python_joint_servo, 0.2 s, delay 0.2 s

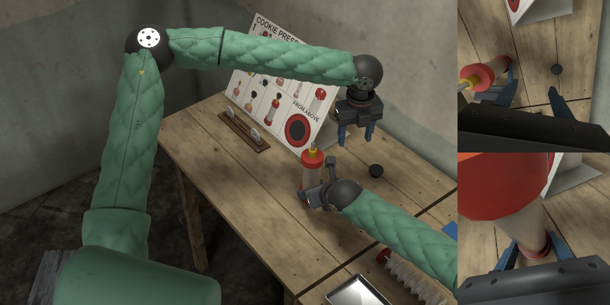R joints 96 9 -104 100 -105 28 -156, 686 357 27, 14 75 -64, 98 -19 -1, 60. L joints -50 134 50 98 116 -79 -73, 801 331 175, -1 0 -100, 92 -38 -1, 62. Torso joints 486. Base. Camera 34 -368 1117, 35 63 -69, 84 -54 -7
right.servo_j([1.678, 0.150, -1.815, 1.740, -1.830, 0.483, -2.726])
right.gripper.move(0.060)
left.servo_j([-0.866, 2.338, 0.866, 1.702, 2.017, -1.373, -1.279])
left.gripper.move(0.062)
torso.move(0.486)
base.move(0.000, 0.000, 0.000)

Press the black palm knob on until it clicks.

right.servo_j([1.680, 0.150, -1.815, 1.742, -1.836, 0.485, -2.722])
right.gripper.move(0.050)
left.servo_j([-0.981, 2.432, 0.828, 1.586, 2.020, -1.262, -1.058])
left.gripper.move(0.068)
torso.move(0.485)
